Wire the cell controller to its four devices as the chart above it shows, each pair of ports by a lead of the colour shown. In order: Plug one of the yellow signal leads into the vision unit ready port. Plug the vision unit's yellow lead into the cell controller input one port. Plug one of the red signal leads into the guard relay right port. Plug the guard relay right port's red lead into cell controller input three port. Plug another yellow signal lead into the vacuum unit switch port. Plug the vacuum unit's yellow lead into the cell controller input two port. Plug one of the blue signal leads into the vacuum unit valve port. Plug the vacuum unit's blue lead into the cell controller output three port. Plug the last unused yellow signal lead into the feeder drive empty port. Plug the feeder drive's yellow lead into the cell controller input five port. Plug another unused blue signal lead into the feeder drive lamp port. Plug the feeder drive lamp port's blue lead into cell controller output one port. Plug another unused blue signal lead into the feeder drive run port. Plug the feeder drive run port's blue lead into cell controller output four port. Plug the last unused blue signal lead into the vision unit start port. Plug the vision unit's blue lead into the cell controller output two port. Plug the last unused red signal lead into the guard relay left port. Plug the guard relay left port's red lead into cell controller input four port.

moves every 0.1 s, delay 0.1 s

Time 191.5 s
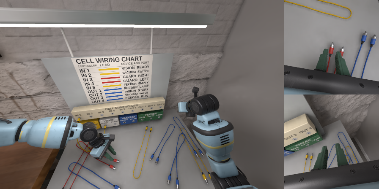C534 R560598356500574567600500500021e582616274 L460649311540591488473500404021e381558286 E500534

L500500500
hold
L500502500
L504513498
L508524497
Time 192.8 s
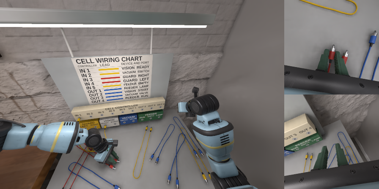C534 R560599356500574567600500500021e582616274 L463659310540591488472500404013e385564288 E500534

hold
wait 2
L500490500
L500477500500499500500e494484498
L499459503499494501500e490474496
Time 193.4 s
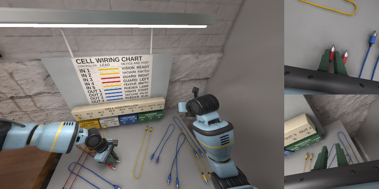C534 R560599356500574567600500500021e582616274 L463656310541591488473500404013e383561288 E500534

L498446505496489502500e489469493
L497441509494485505500e492467494
L497442512492482507500e497467497
L494447514491479508500e500469499
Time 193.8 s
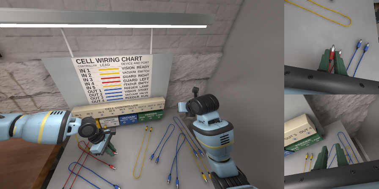C534 R560598357500574567600500500021e582616275 L462633314538592491491494401013e380547286 E500534

L489452517492477509500e500470498
L478463520494475510500
L467475522496474510500
L461488523498473509500
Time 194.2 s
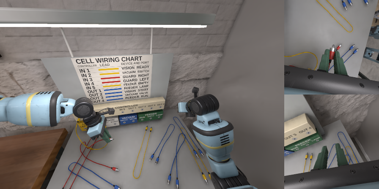C534 R560599356500574567600500500021e582616274 L455615321528596493528485405013e378537282 E500534

L460497522500472509500
L460501519502471509500e492493488
L461501517504471509500e492493488
L462503514505472508500
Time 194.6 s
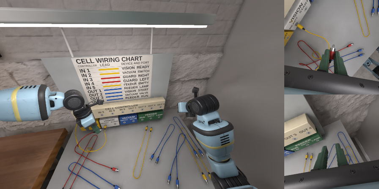C534 R560598356500574567600500500021e582616274 L437613330517599504567491426013e374534277 E500534

L464509511506472506500e487510486
L471519507508471504500e488515487
L479531501509471503500e491518491
L490539495510473501500e493525494
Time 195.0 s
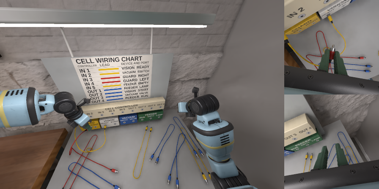C534 R560598356500574567600500500021e582616274 L423619334504598518592503460013e370540272 E500534

L498546490510474499500
L500550493511474498500
L500550502511476496500
L496538524509480496500
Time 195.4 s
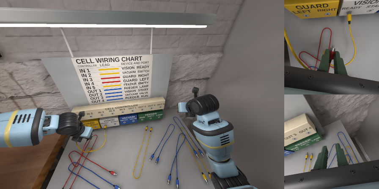C534 R560598356500574567600500500021e582616274 L422639331496594533600505499013e370552273 E500534

L492522543507484497500
L492508544504490498500e516504519
L494502532501495499500
L497498518
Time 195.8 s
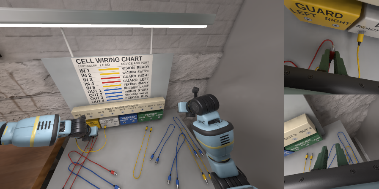C534 R560599356500574567600500500021e582616274 L418648346492592539598501519013e376556281 E500534

L499500505500500500500
hold
hold
L500500500
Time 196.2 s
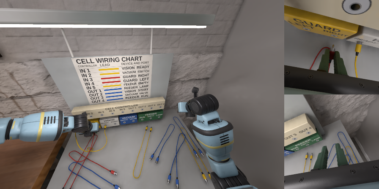C534 R560599356500574567600500500021e582616274 L418647349492592539598500520013e376556282 E500534

hold
hold
L498501505
L495501512501500500500
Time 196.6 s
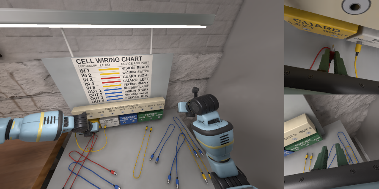C534 R560599356500574567600500500021e582616274 L418648349492592539598500519013e376556282 E500534

L494501515
L496500514
L497499513
L497500513
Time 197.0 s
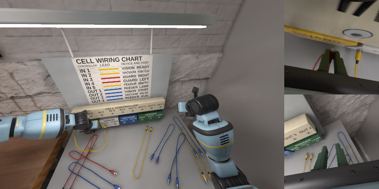C534 R560599356500574567600500500021e582616274 L416648355492591540598500520013e378557284 E500534

L498500512
hold
hold
hold
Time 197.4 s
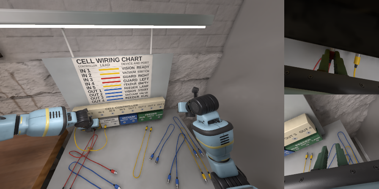C534 R560599356500574567600500500021e582616275 L415648357492592539598501520013e379557285 E500534

hold
hold
hold
hold
L499500503501500500515
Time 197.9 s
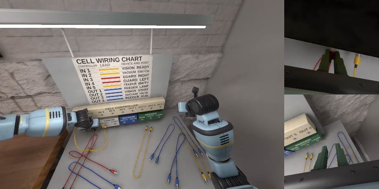C534 R560598357500574567600500500021e582616275 L415648357492592539598501520013e379557285 E500534

L500499499500500500513
L502493488e494493495
L504484477500501500500e487488488
L508482462500507500500e480489478
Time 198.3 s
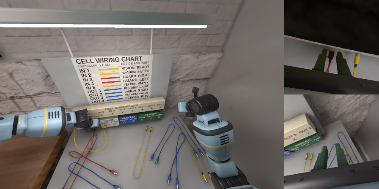C535 R560599356500574567600500500021e582616274 L416645354492592539598500519026e376554281 E500534

L511483451500515500500e475491469
L510476454500522500500e474489464
L509468464500526500495e477486464
L508463480500528499500e483484470
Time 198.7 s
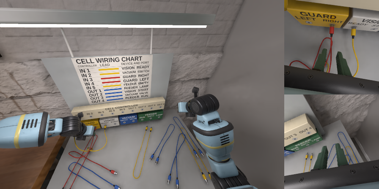C534 R560599356500574567600500500021e582616274 L420635335502592540600501495026e366549267 E500534

L507464491500530499500
L509469493500531500500
L514475490501531500500
L519488485500531499500
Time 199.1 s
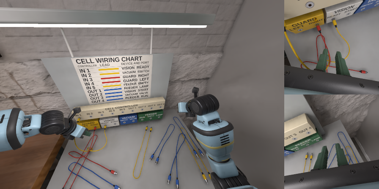C534 R560599356500574567600500500021e582616274 L424621330519591536588500453021e362545259 E500534

L522500481500531499500
L522509480500530500500e502500505
L522512480500530500500
L522513480500531499500e504507509
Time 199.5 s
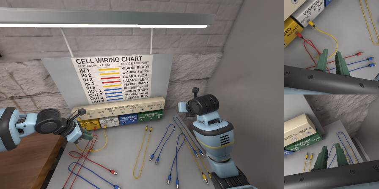C534 R560599356500574567600500500021e582616274 L433622322533591524558500419021e363545260 E500534

L522514479500531499500
L523515478501530499500
L525516476501530499500
L528518473500530500500
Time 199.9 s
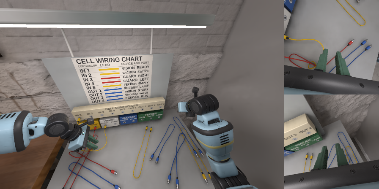C534 R560599356500574567600500500021e582616274 L443628313541591507516500401021e366548267 E500534

L530522471500529500500
L531530470500526500500e521511531
L528536472500521500500e523514531
L518534482500513500500
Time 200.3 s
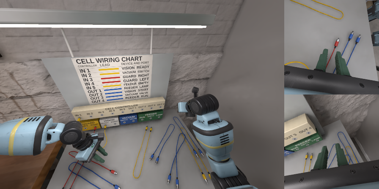C534 R560599356500574567600499500021e582616274 L457639301540591490475500403021e374553279 E500534

L507528493500507499500
L501516499
hold
hold
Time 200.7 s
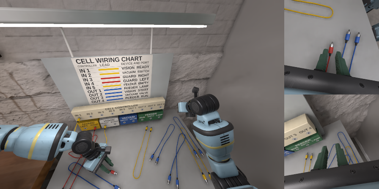C534 R560598356500574567600500500021e582616274 L460649297540590485466500406021e377558282 E500534

hold
L505512498500498501500
L509523497
L507524497
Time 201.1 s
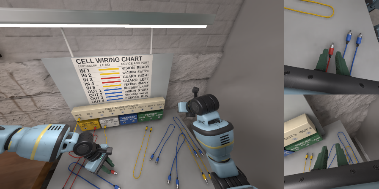C534 R560599356500574567600500500021e582616274 L462654296539591486467500405021e379561284 E500534

L503517499500499500500
L501509500
L500503500
hold
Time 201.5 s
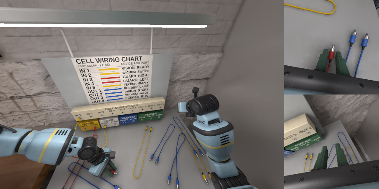C534 R560598356500574567600500500021e582616274 L463659296540591486468500405021e381564285 E500534

L500500500500500500479
hold
hold
hold
hold
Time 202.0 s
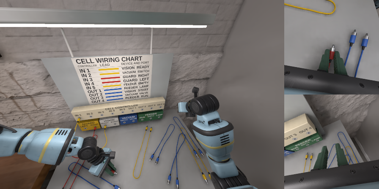C534 R560598356500574567600500500021e582616274 L463659296540591486468500405012e381564285 E500534

hold
hold
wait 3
L499489501e498491500
L498478504500497500500
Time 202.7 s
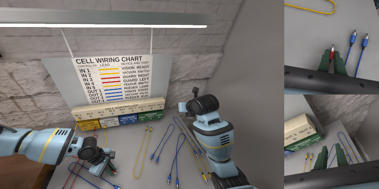C534 R560599356500574567600500500021e582616274 L462657296540591486468500405012e381562285 E500534

L494467515500488500500
L489463526500478500500
L486467530500472501500
L487476529500470500500
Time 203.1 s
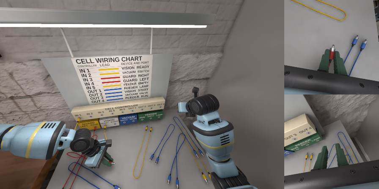C534 R560598356500574567600500500021e582616274 L458643306541591498496500400012e374555279 E500534

L489482527500469500500e492491490
L490485524500469501500
L490486521500469501500
L490488520499469500500
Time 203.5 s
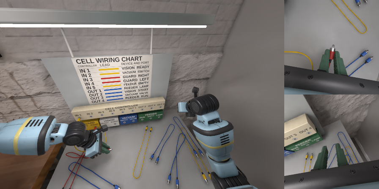C534 R560599356500574567600500500021e582616274 L453635316537591517541500409012e371552275 E500534

L490488519499468500500
L490488519500468501500
L490488518500469501500
L490487519500469500500
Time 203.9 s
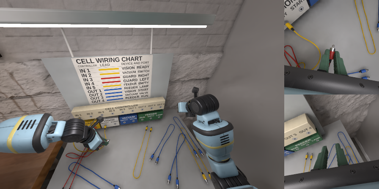C534 R560599356500574567600500500021e582616274 L449630325525592532578500438012e371553275 E500534

L489487519500468500500e506496508
L488486520499468501500
L486483522499469501500
L485482526499469500500
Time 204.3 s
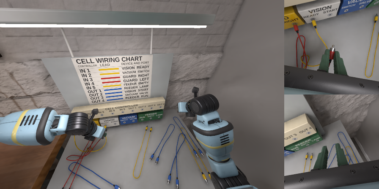C534 R560599356500574567600500500021e582616274 L444624334508592539598500480012e373551279 E500534

L482482534500470500500
L481485540500473500500e514492516
L486495536500483500500
L492505527500493500500
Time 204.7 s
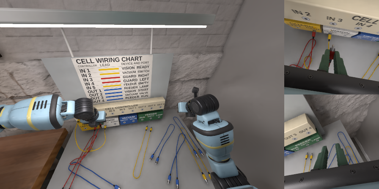C534 R560599356500574567600500500021e582616274 L436618349493592539598500518012e379549284 E500534

L496506514500498500500
L499502505
hold
hold
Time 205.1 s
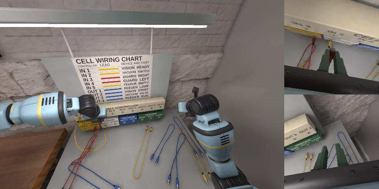C534 R560598356500574567600500500021e582616274 L435620353492592539598500520012e380550286 E500534

hold
hold
L496500508501500500500
L493500515502500501500
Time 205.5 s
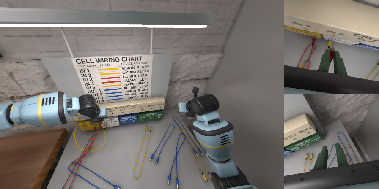C534 R560598356500574567600500500021e582616274 L435620354492592539598500519012e380550286 E500534

L494500517
L497499514
L498499513
L497500512
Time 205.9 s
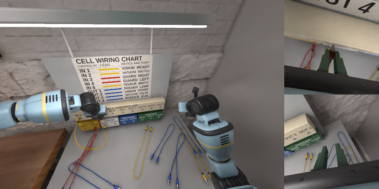C534 R560598356500574567600500500021e582616275 L433620359492592539598501519012e382550288 E500534

L498500511
L498500508502500500500
hold
hold
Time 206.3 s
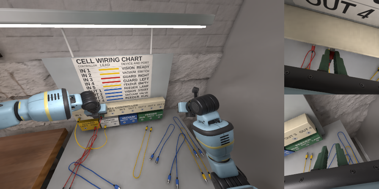C534 R560598356500574567600500500021e582616275 L433620361492592539598500519012e382551289 E500534

hold
hold
hold
hold
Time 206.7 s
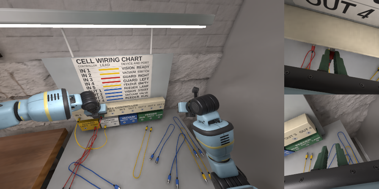C534 R560598356500574567600500500021e582616275 L433620361492592539598500519012e382551289 E500534

hold
hold
hold
hold
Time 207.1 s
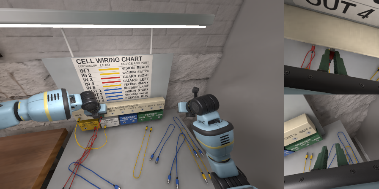C534 R560598356500574567600500500021e582616275 L433620361492592539598500519012e382551289 E500534

hold
hold
hold
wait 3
L499500503501500500514
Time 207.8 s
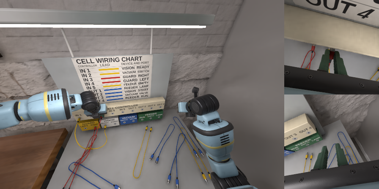C534 R560598356500574567600500500021e582616275 L433620361492592539598500519012e382551289 E500534

L501499499500500500500
L504493491e498493498
L511485486
L528490488501501501500
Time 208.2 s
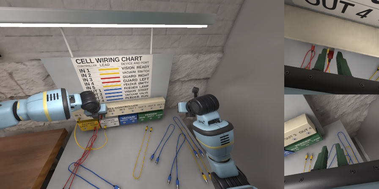C535 R560599356500574567600500500021e582616274 L434617358492592539598500519026e382548287 E500534

L546503493501503501500
L555512499501505500500e533506526
L556516502501507500495e536507525
L555517503502509500500e538510523
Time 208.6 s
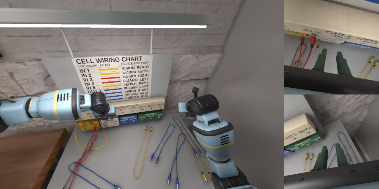C534 R560599356500574567600500500021e582616274 L453619356494591541599501514026e395550297 E500534

L555517503503511500500e538512519
L556517503503513500500e538513517
L556517504504514499500e538513514
L556518503503513499500e539514512
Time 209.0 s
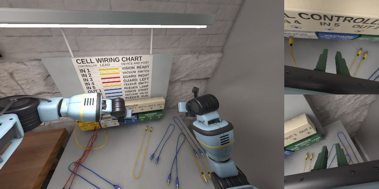C534 R560599356500574567600499500021e582616274 L478627358501590544600501497021e411556305 E500534

L556516503503512499500e541514510
L556517503503511499500e543515508
L554519503503510499500e545516504
L550524503502507499500e545519500
